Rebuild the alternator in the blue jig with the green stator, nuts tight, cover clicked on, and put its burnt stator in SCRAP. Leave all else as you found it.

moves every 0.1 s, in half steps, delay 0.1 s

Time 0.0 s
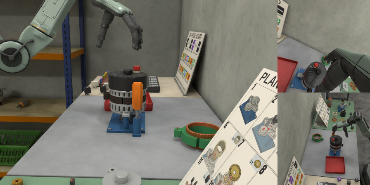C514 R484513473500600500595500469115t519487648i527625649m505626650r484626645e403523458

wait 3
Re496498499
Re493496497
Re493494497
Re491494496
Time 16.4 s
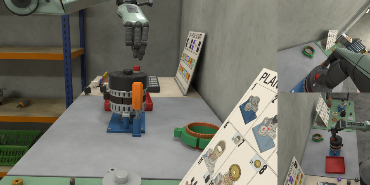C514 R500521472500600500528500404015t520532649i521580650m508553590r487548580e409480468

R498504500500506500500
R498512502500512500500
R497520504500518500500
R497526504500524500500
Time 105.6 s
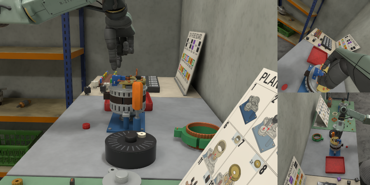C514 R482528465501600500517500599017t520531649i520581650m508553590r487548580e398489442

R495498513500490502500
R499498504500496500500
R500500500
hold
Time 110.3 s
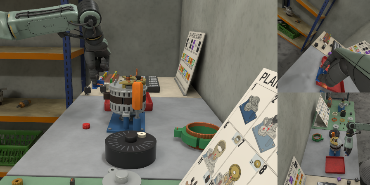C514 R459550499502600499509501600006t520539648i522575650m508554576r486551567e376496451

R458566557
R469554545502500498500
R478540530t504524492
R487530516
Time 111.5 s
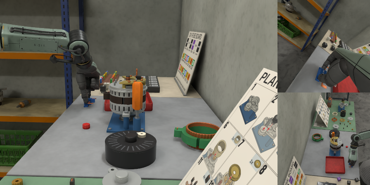C514 R449571513504600500509500600007t520539648i522575650m508554576r486551567e370497452

Rt501506498i500494498
Rt500499500i500501500
hold
hold
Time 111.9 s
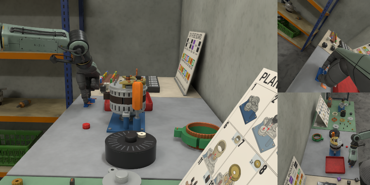C514 R449571513504600500509500600009t520537648i522576650m508554576r486551567e370497452

Rt500499500i500501500
Rt500498500i500503500
Rt500494500i499505500m500499504r500499504
Rm500499507r500499506
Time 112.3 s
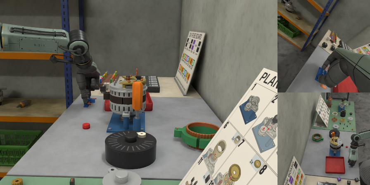C514 R449571513504600500509500600012t520535649i522579650m508554576r486551567e370497452

Ri499502500m500500507r500499506
Ri499500500m500500507r500499506
Rm500499506r500499506
Rr500499505
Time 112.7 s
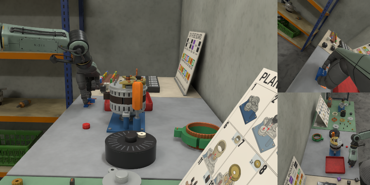C514 R449571513504600499509500600018t520531649i520582650m508553585r487550576e370497452

Rm500500503r500499503
hold
R500498500
R500490500
R500482500
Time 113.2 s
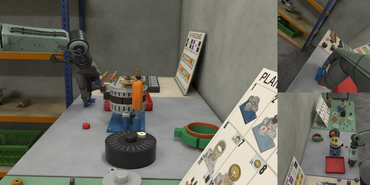C514 R449571513504600500509500600018t520531649i520582650m508552589r487548580e370497452

R503476496500502500500
R507472493500508500500t500502500i500498500
R520466481502518500500t499505500i500495500
R532460470502528500500
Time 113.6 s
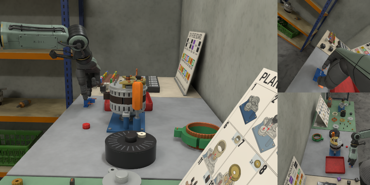C514 R449566513505600500512500599017t520531649i520581650m508552589r487548580e369497452

R537456464502532500500t500502500i500498500
R539456465502534498500t501509498i501490498m500500498r500500498
R539456465500536498500t501500500i500499500m499500500r500500501
R537456464500536500500t500507498i501493498m500500499r500500499
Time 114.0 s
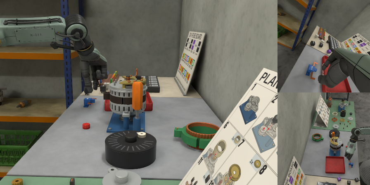C514 R457557505505600501535498594008t520537648i521575650m508553589r487548579e366498450

R537456466502534500500t499497501i499504501m500500501r500500501
R539456465502534498500m500500501
R539456465500536498500t500496501
R537456464500536498500
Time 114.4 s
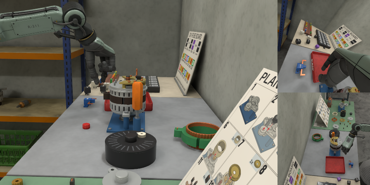C514 R466547497505600501559496581007t519538648i521575650m508553589r487548580e366498449

R537456466500534498500
R537456466500534500500
R537456464500536500500
R538458462500536498500
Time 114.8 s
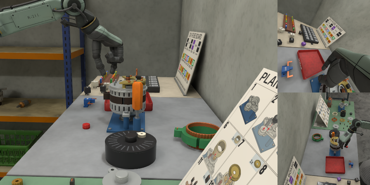C514 R474537490505600501578495562009t520536648i521576650m508553590r487548580e368498449

R540460463500534498500
R542466463502534498500
R544474460502536500500
R545482458500536500500
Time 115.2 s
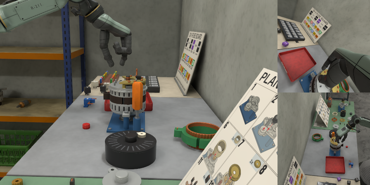C514 R483528481506600501592494539009t520536648i521576650m508553590r487548580e372497450

R547490456500534498500
R547496456500534498500
R547502458500534500500
R544506460500532498500
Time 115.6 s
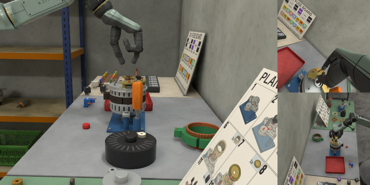C514 R493526472506600500599494513009t520536648i521576650m508553590r487548580e379496450

R532506470500522498500
R520504481500514498500
R508502491
R500500498498502500500
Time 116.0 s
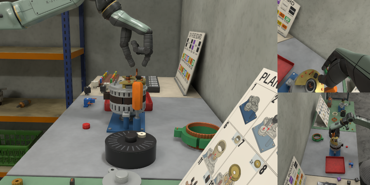C514 R501527465507600500600493495009t520536648i521576650m508553590r487548580e384494450

hold
hold
hold
hold
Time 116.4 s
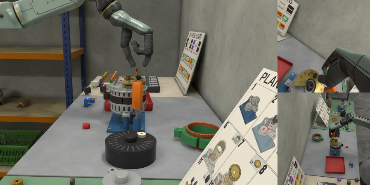C514 R501527464507600499600493494009t520536648i521576650m508553590r487548580e384494451

hold
R499512504
R500524508
R500530510
R500530508
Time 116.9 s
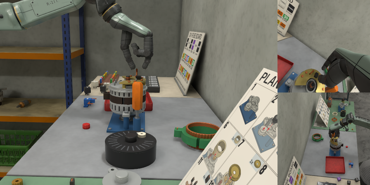C514 R501529465507600499600493494009t520536648i521576650m508553590r487548580e384494451

R499526504
R500520502
R500516502
R500514500
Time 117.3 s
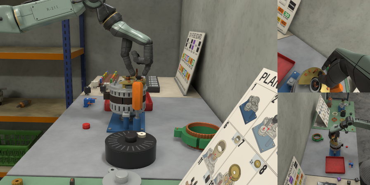C514 R501535466507600499600493494009t520536648i521576650m508553590r487548580e383494451

R500508500
hold
hold
Rt500502501i501496500
Rt500503501i501495500
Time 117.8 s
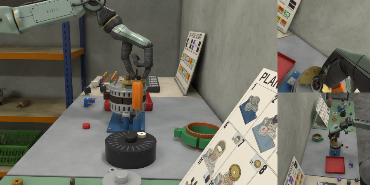C514 R501537466507600499600493494008t520537648i521576650m508553590r487548580e382495451

Rt500504500i501495500
Rt500504499i500496499
Rt501513495i502487495m500500497r500500497
Rt502522492i503478491m500500496r500500496
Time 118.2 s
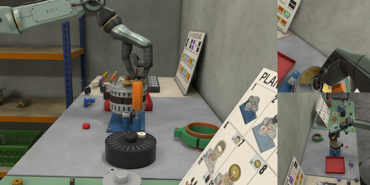C514 R501537466507600499600493494004t520540649i521572650m508553589r487548580e382495451

Rt503524491i504477491
Rt503524491m500500496r500500497
Ri504477491m500500496r500500497
Rm500500496r500500497
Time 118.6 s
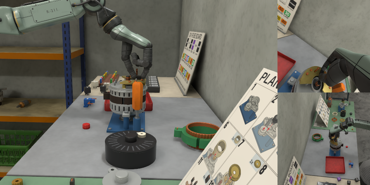C514 R501537466507600499600493494002t519541648i521571650m508553584r487548575e382495451

Rm500500496r500501497
R500494500m500500496r500501497
R500484500
R500474500m500500497r500501497
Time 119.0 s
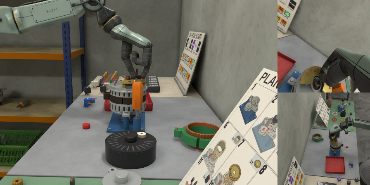C514 R501536466507600499600493494002t519541648i521571650m508553579r487549571e382495451

R500470500
R500468500m500501498r500501498
R500468500
R493472503r500501499
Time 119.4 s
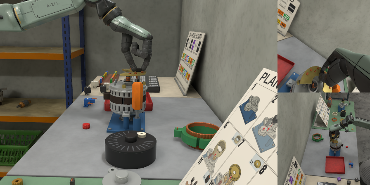C514 R501530466507600499600493494002t519541648i521571650m508554576r487551568e383494451

R483478505
R461484513
R431486519
R412486526
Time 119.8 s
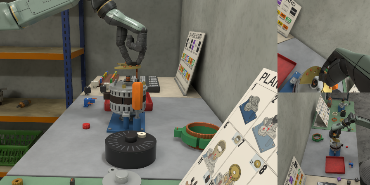C514 R495525468507600499600493494003t519541648i521571650m508554576r487551567e381495451

R403488528
R405496527
R418506523
R435530518
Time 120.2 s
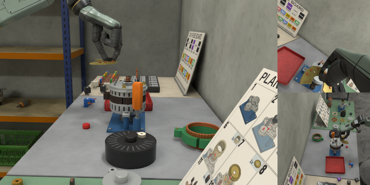C514 R474524474508600499599492494003t519541648i521571650m508554576r487551567e364498449

R455562514
R468584510
R470596508
R470600508
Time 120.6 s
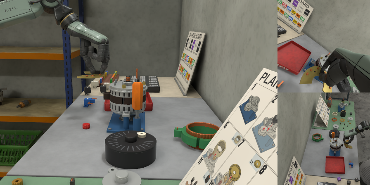C514 R465538477507600499600493494002t519541648i521571650m508554576r487551567e352498445

R470600508
R472596509
R474590507
R477574506
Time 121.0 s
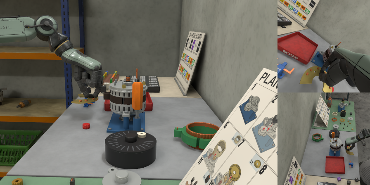C514 R458560479507600499600493494002t519541648i521571650m508554576r487551567e346498442

R483554505
R489536502
R496524501
R500516500
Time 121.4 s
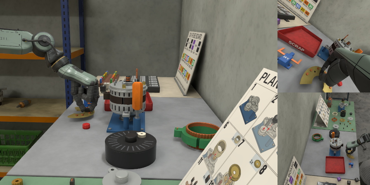C514 R455571480507600499600493494002t519541648i521571650m508554576r487551567e345498441

R500514500
R500510500
hold
hold
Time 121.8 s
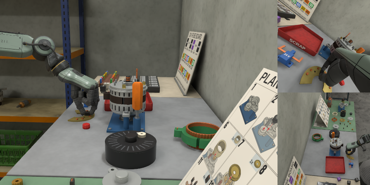C514 R455574480507600499600493494003t519541648i521571650m508554576r487551567e345498442

Rt502518494i503482493
Rt501506498i501494498
Rt500499500i500501500
hold
Ri500501500
Rt500499500
Rt500497500i499502500
Rt500494500i499506500m500499503r500499503
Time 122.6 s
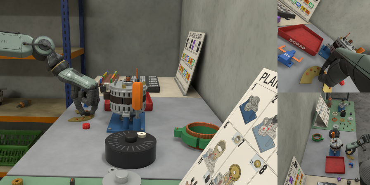C514 R455574480507600499600493494006t519538648i521574650m508554576r487551567e345498442

Ri499507500m500498505r500497507
Rm500499509r500497508
R500498500i500501500r500499507
R500490500m500501505r500500505
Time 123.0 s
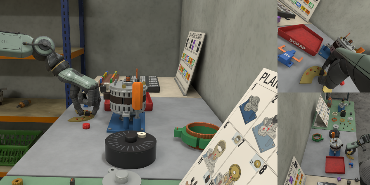C514 R455574480507600499600493494014t519533648i520581650m508552584r487548575e345498442

R500482500m500500503
R495480495m500500503r500500502
R488478488
R474476475m500500502
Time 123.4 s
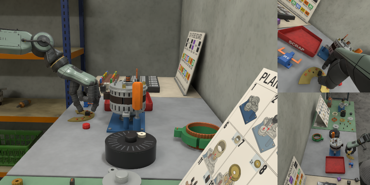C514 R454570479507600499600493494014t519533648i520580650m508552588r487548579e344498441

R466476467
R476486477
R491496492
hold
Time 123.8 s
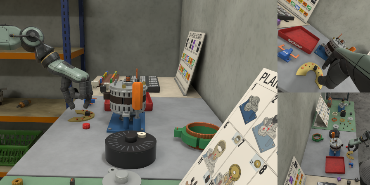C514 R449566474507600499600493494014t519533648i520580650m508552589r487548580e336496439

hold
R502500500
hold
Rt500495502i500506502m499500505
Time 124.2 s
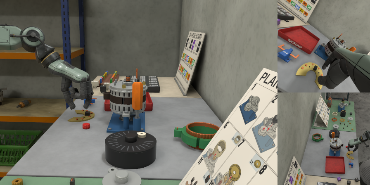C514 R449566474507600499600493494014t519533648i520580650m508552589r487548580e336496439

Rt500482503i501518503m498506527
Rt500468502i505533501m497533551
Rt501465499i509536498m500560550
Rt501473496m502558529
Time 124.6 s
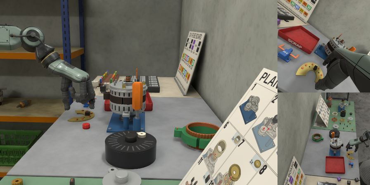C514 R449566474507600499600493494063t519507652i524607653m506571634r487548580e336496439

Ri505512497m502540507
Ri502504499m501519500
hold
Rm500503500
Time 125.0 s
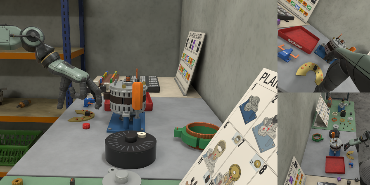C514 R449566474507600499600493494115t520488648i530625649m508624650r487548580e337496439

R500498498t500501500i500495501m500498500
R505488497500498500500t500504501i500492501m500494500
R509474494500494500500t500508501i500490500m500491500
R519450487500490502500t500510501i500490500m500490500
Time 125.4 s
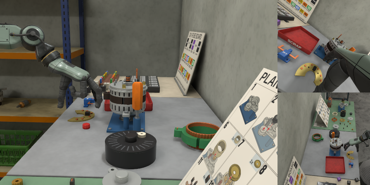C514 R450564474507600499600493495111t520490648i530618650m508621650r487548580e336496439

R526428481500486502500t500510500i500490500m500489500
R533414478500484502500t499510500i500490500m500489500
R535410476500484502500t499510500i500490500m500491500
R535408476500482502500t500511500i500490500m500490500
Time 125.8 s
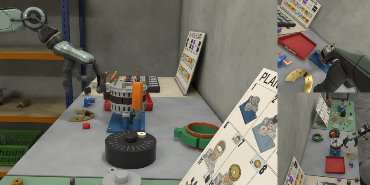C514 R455548469506600500600494506083t519504649i530605650m508607650r487548580e338497442

R537410475499482504500t500510500i500490500m500489500
R547418468499482504500t500510500i500489500m500489500
R556430462499480504500t500509500i500495500m500490500
R568454452500480502500t500509500i500495500m500495500
